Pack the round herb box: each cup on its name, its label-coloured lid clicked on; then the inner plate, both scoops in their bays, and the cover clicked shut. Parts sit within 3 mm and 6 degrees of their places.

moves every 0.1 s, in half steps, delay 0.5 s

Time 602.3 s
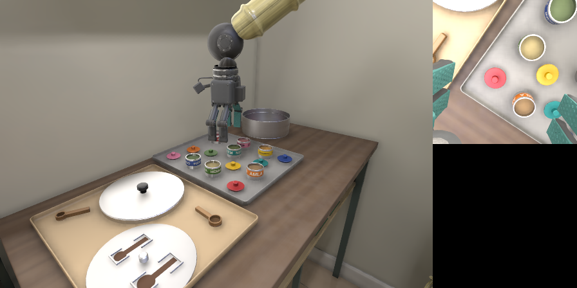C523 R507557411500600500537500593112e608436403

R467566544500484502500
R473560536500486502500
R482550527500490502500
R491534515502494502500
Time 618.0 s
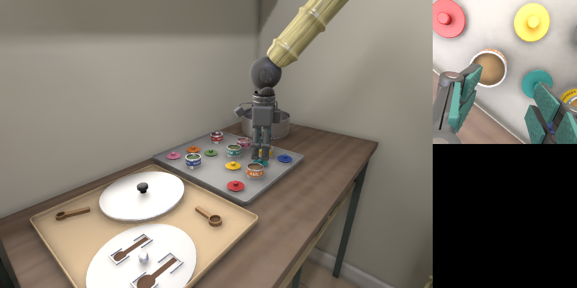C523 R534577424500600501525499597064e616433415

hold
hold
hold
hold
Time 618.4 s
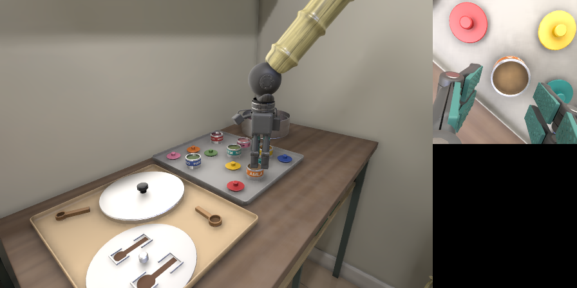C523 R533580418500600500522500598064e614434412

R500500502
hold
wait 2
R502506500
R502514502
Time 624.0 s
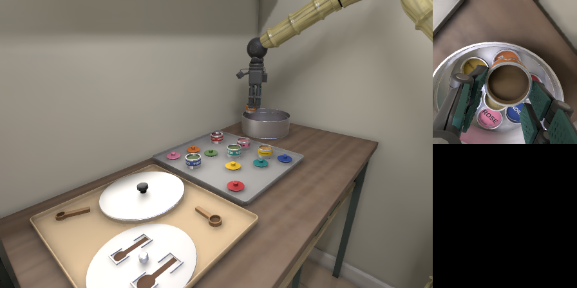C523 R546566527500600500522500598051e636453470

hold
R500508498
R500522498
R502546498
R502562500
R500566500500500502500
R500558498
R500542496
R500526498
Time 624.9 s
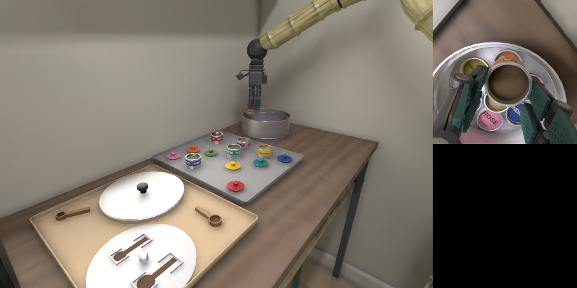C523 R546568527500600500522500598051e635454470

R500518498
R500514500
R500506500
hold
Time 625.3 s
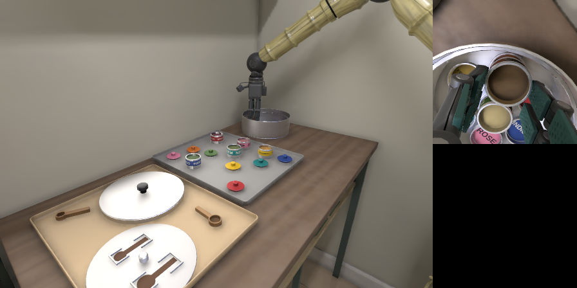C523 R546582527500600500522500598051e632459473

hold
R500498498500500500510
R500498498500500500507
hold
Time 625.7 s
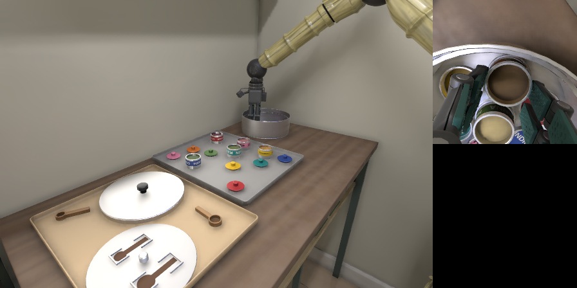C523 R546587527500600500522500598051e630461474

hold
R500494500
R500484498
R498466496
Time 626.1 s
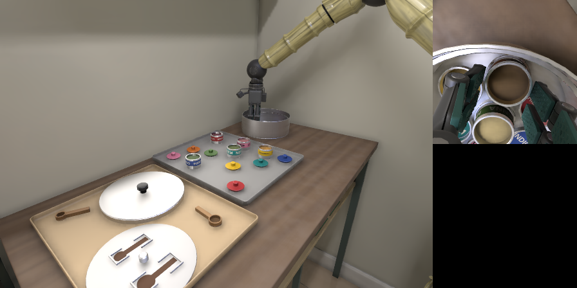C523 R546587527500600500522500598061e630461475

R496444494
R493426485
R488414471
R479428450500504498500e505464464
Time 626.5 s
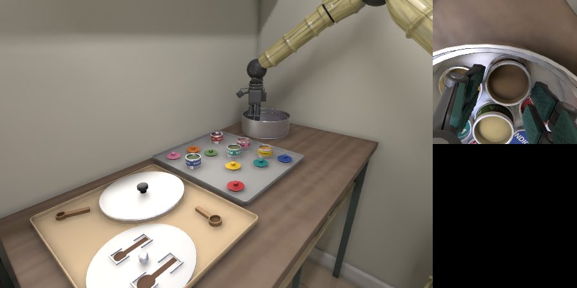C523 R546586527500600500522500598058e630461474

R467456428500508498500
R460488415500510498506
R458508409500510500500
R458516407500510500500
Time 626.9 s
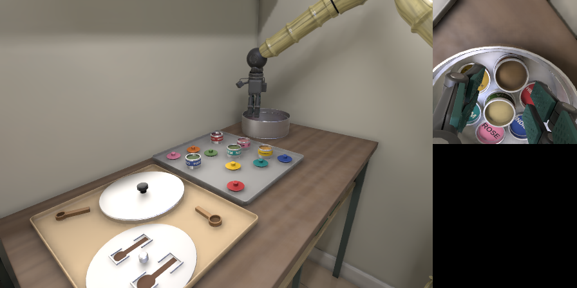C523 R545573525499600500522500598058e633456471

R458518409498510500500
R458520409498510500500
R458520407500510500500
R460520409500510500500
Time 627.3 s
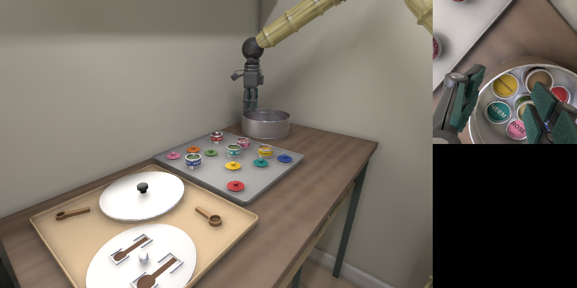C523 R537566509500600501528499596058e631449462

R458520409500510500500
R460522413498510500500e463504457
R462522417498508502500e467506462
R469522428500508502500e466506464
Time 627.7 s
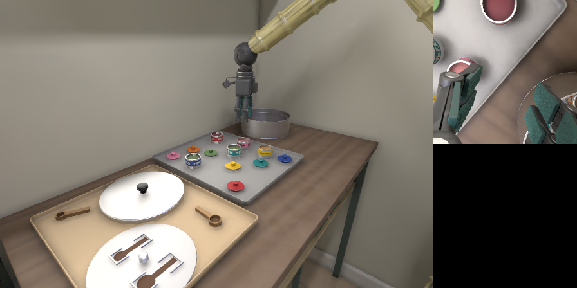C523 R528570489500600500535500594064e621446451

R476522442500506500500e470506468
R481520459498504500500e477508478
R490516475e485508489
R497510490500502500500e492504497
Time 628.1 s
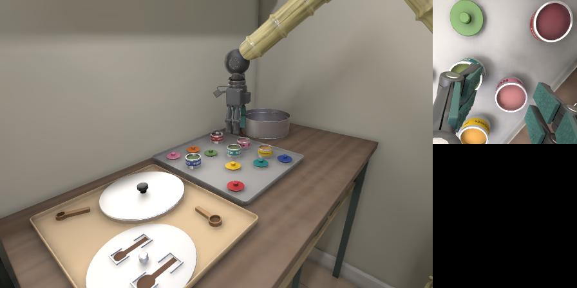C523 R519574470500600500542500591064e611446439

R498504496
hold
hold
hold
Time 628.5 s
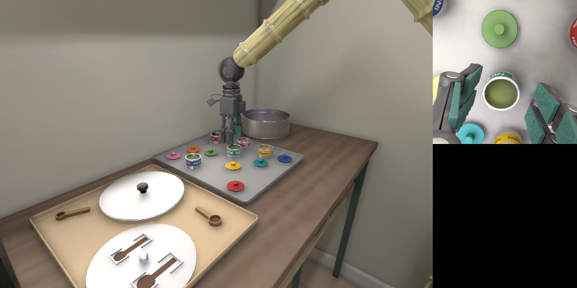C523 R513579459500600500546500589064e605448432

hold
hold
R502500502
hold
hold
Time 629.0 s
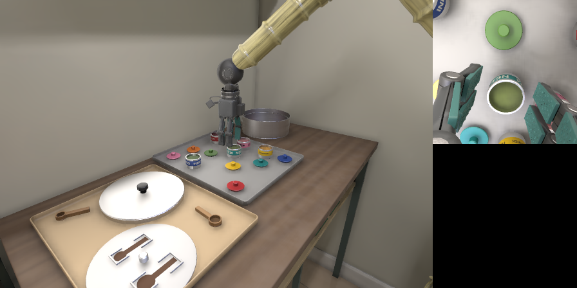C523 R513580458500600500546500589064e603448431

hold
R500508500
R502516502
R502522504
R502524502
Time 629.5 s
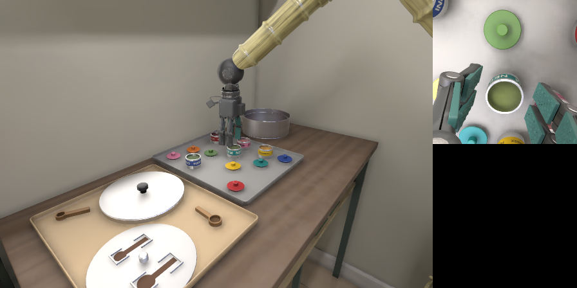C523 R513580458500600500546500589064e603448432

R502520500
R500514500
R500508500
hold
hold
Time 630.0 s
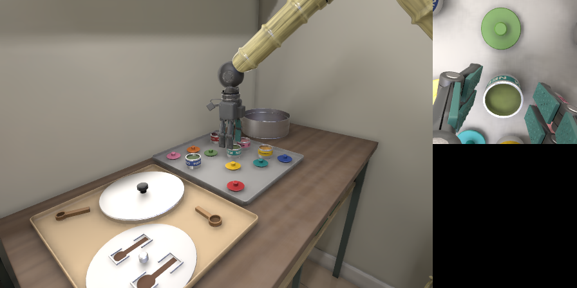C523 R513583459500600500546500589064e602449432

R500498498500500500460
R500498500500500500460
R500498500500500500460
R500500500500500500460
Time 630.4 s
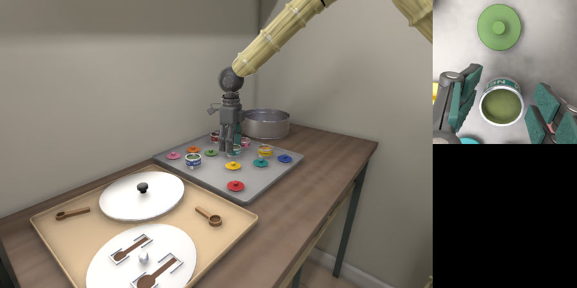C523 R514587459500600500546500589064e601451433

R500500498500500500490
R500500498500500500490
R500500500500500500490
R500500500
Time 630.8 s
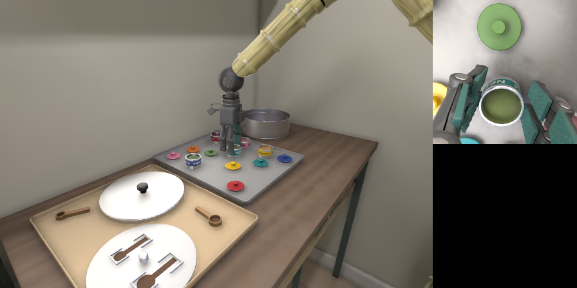C523 R514586459500600500546500589051e601451433

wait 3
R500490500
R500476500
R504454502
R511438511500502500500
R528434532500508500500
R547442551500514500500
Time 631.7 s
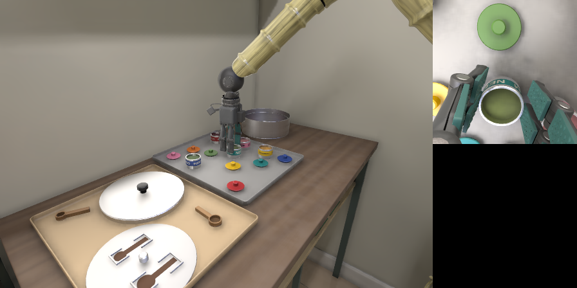C523 R514586459500600500546500589051e601451433

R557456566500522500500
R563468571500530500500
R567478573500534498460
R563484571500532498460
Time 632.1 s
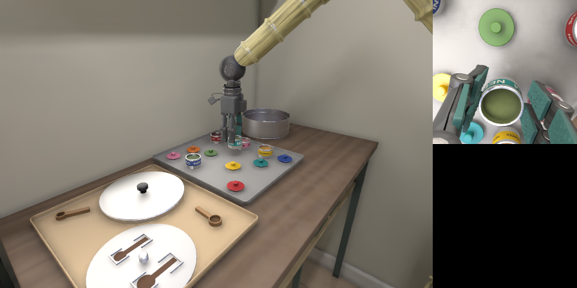C523 R515576461500600500547500588051e605447432

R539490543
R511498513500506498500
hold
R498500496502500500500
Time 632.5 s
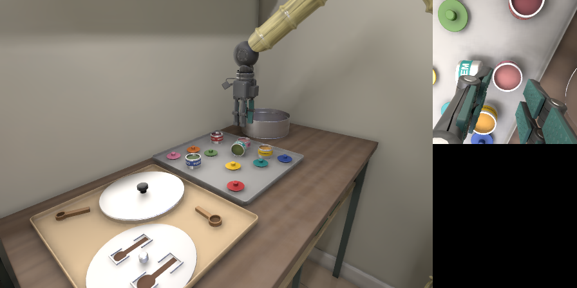C523 R528567475499600500563501578041e617440435

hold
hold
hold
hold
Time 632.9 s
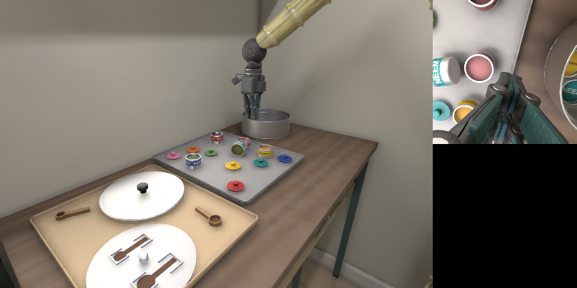C523 R535566483500600499572500570000e622438437

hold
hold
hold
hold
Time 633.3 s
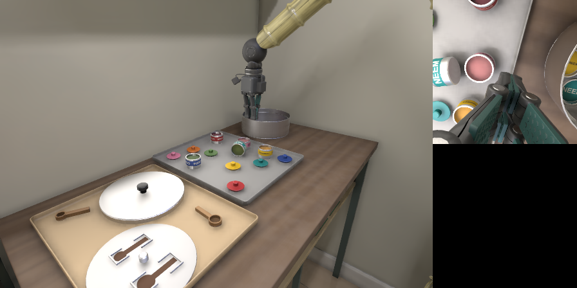C523 R535566483500600500572500570000e621438436

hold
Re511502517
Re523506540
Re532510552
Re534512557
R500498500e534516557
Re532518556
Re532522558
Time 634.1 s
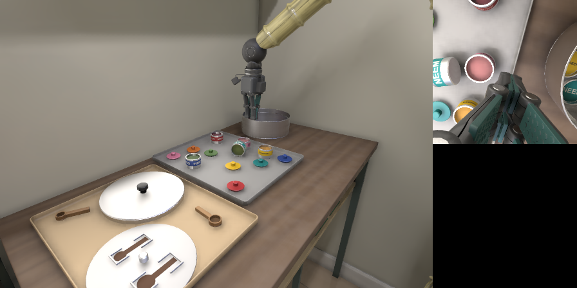C523 R535566482500600500572500570000e622438438

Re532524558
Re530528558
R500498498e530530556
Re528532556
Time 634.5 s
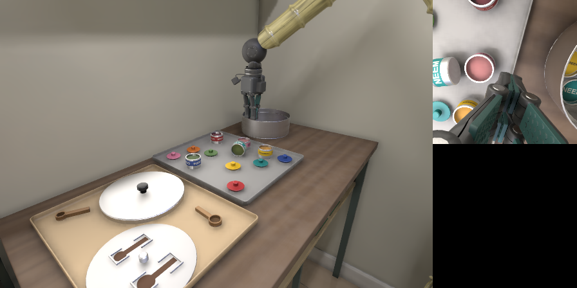C523 R535566483500600500572500570000e629441449

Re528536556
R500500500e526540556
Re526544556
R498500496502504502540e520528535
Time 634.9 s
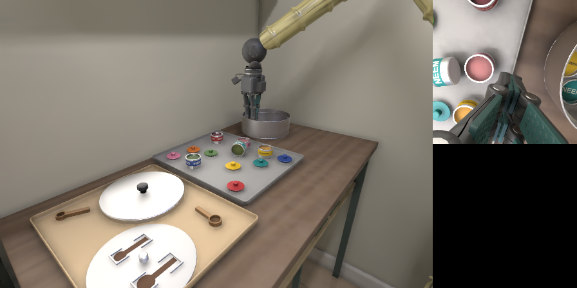C523 R535566483500600500572500570000e636446461

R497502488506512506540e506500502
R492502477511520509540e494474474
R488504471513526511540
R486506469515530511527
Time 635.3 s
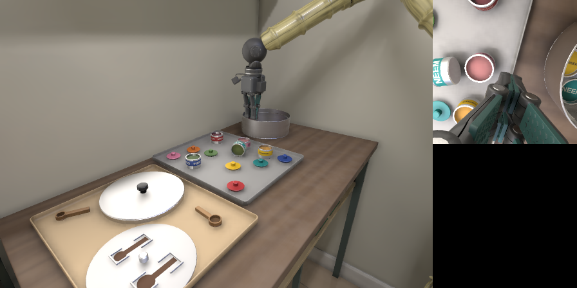C523 R535566483500600500572500570000e642453473

R486506471517530511500
R484506469519530509500
R486506469519530509500
R484508469519530509500e449462404
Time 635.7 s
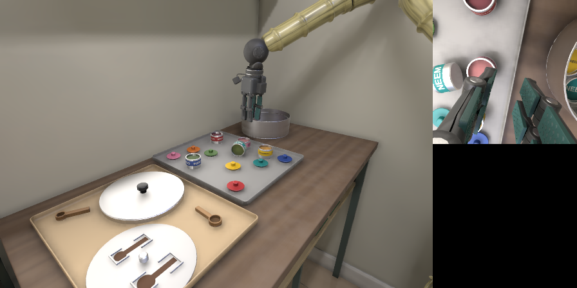C523 R534566480496600505577500563040e643454475

R484508469518530507500
R486510469520530505500
R484510469520530503500
R484508469520528503500
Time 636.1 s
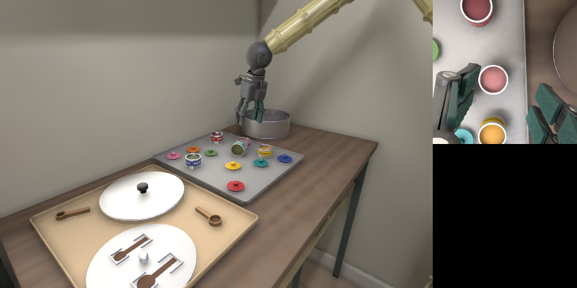C523 R531568474491598519590500545067e636444460

R484510471520528501500
R486514471520530501500e433514397
R484516471520530499500e435522403
R484514473520530497500e440530420
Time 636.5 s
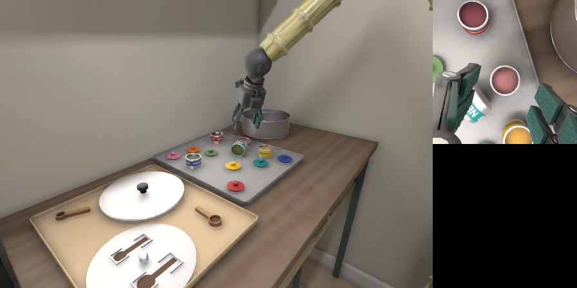C523 R528570468492593535597500523067e623437437

R486516473520530497500e442536436
R486518473520528495500e442540438
R486518473520528495500e440546436
R486516475518526495500e449546454
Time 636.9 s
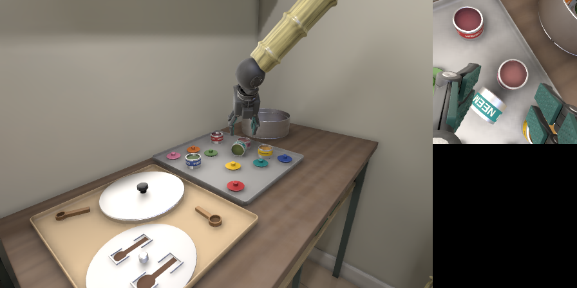C523 R524572461499587549600500500067e608438414

R491516481514522495500e463538489
R497512490510516497500e475526508
R498504496
hold
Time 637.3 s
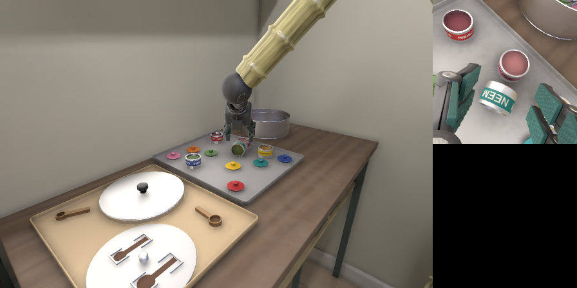C523 R521575456513579560598500478067e595445399

hold
hold
R501508508500498500500
R503516512
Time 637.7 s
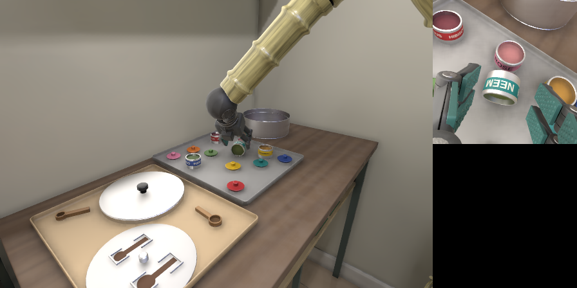C523 R519579452526571565593500462067e587453394

R503526516500498500500
R501530516
R501526510500498500500
R502520504e493508508
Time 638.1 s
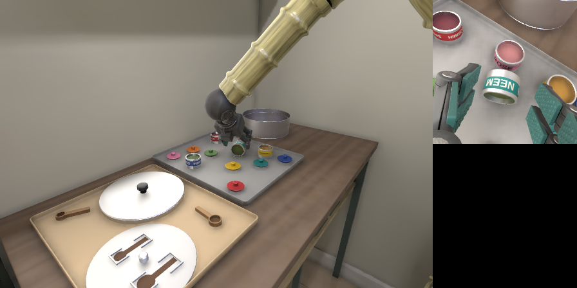C523 R518579452527571565592500462067e586454394

hold
hold
hold
R500500498500500500460
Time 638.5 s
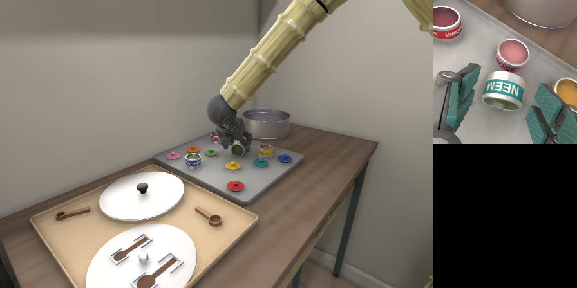C523 R519584455526571566593500463067e584456395

R500500500500500500460
R500500500500500500460
R500500500500500500490
R500500500500500500490
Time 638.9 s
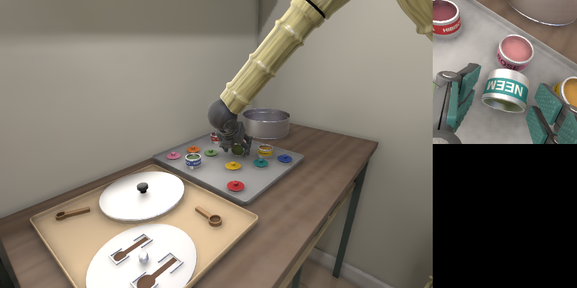C523 R519586455525571566593500464067e583457396

R500500500500500500490
hold
hold
hold
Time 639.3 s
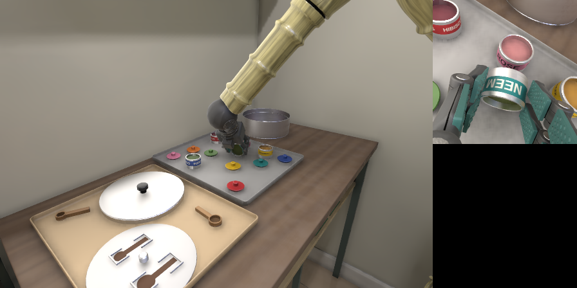C523 R519586455526571566593500464051e583457396

hold
R500488500
R502476500498498500500
R502474500488492503500
R504478502477486508500
R504480504471482510500e560454582
R504480504467482508500
R502484504467480508500
R500486502468480506500
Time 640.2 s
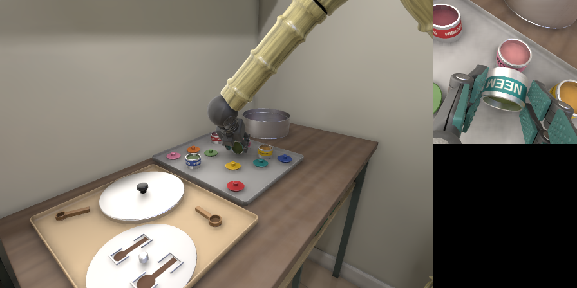C523 R519583455524572565594500465051e585456396

R500488500468480506500
R498494498466480504500e556506616
R496496498466482502500
R496498498466482502500
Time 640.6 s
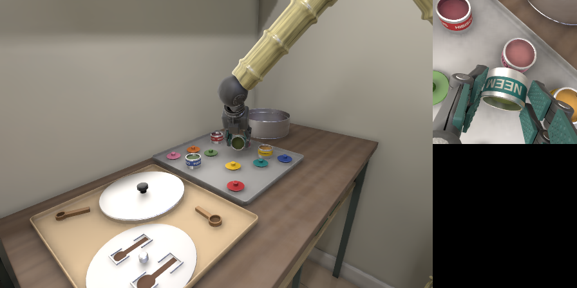C523 R520579456512585551597500478051e596447412

R496498498466480502500e544540613
R494498498466480500500
R494498498466480498500
R494500496466480496500
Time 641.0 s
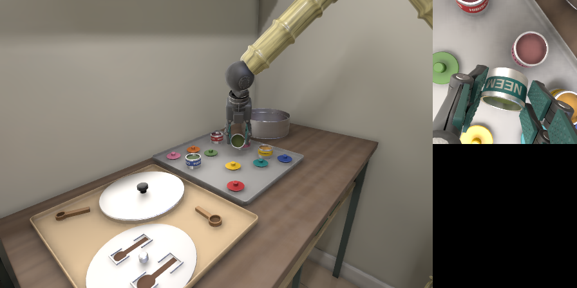C523 R520577456502596530600500493051e609445434

R492498495468480496500e516566581
R492500497466480494500
R492502497467482492500
R492504495469482492500
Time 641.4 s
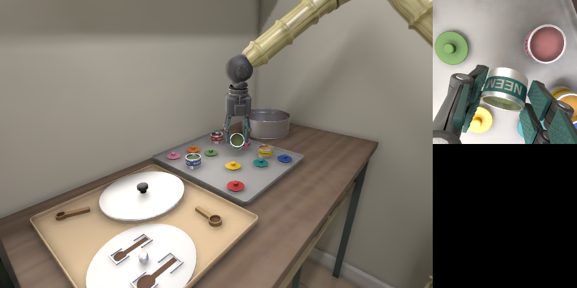C523 R518577455499600505600500508051e618453457

R492502493469480492500
R492502495469480490500
R490506497469480488500
R490510495469480486500
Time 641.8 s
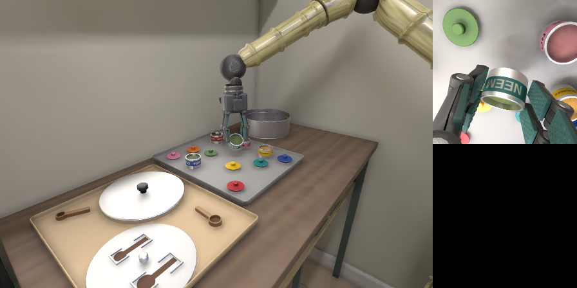C523 R517577455505598481597500522051e622466474

R492512497471480486500
R494514500471482486500
R496518500473482484500
R496524500477484484500
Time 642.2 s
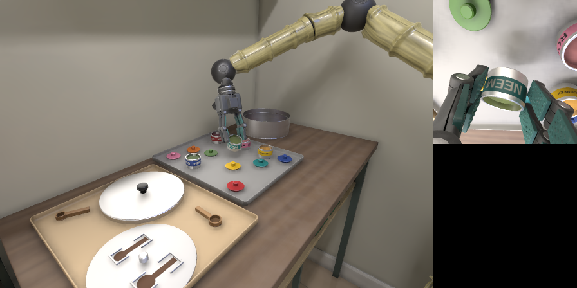C523 R515578454515590460593500536051e619480482

R496524500487490491500e472548498
R500522498
R502512498
hold
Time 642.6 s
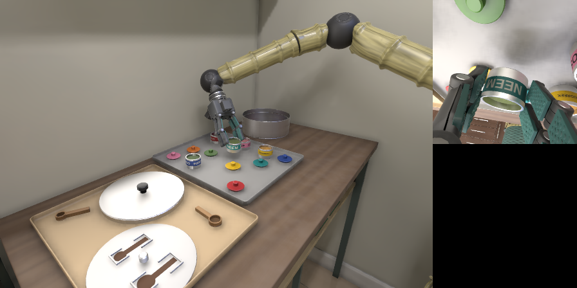C523 R514580454531577445587501549051e610493484

hold
hold
R500502500
R500506498
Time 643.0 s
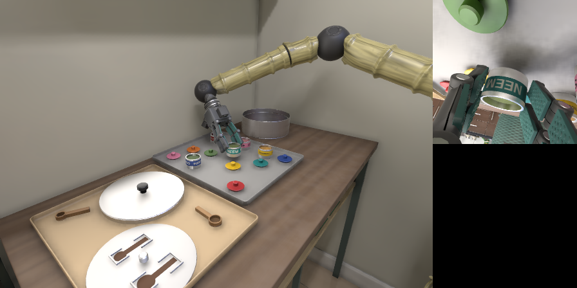C523 R514585454539571441584500555051e604503483

R500510498
R500512500
R500512500
R500508498
R500504498
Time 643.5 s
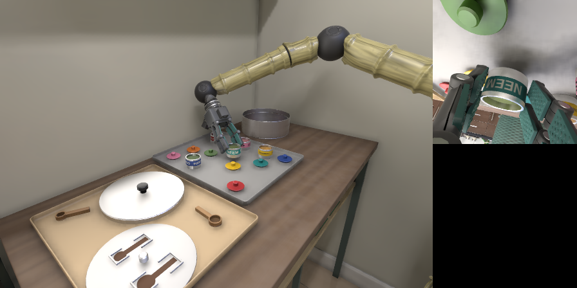C523 R513586454538571441584500555051e603503483

hold
hold
R500498500500500500513
hold
